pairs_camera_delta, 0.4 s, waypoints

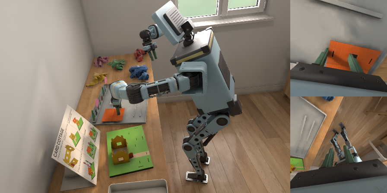R 75 -315 1843, 36 88 30, 70 -47 54, 30. L -193 105 1678, 10 82 57, -6 57 -82, 60. Base. Camera 1036, -10 -82 -57

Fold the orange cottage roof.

R: position x=-13 y=+8 z=-3 rotation rx=-1.5 ry=-3.8 rz=+2.6 | L: position x=-2 y=-24 z=-15 rotation rx=-0.1 ry=+0.1 rz=+0.3 grip=-10 | base forward=+0 left=+0 turn_left=+0.0
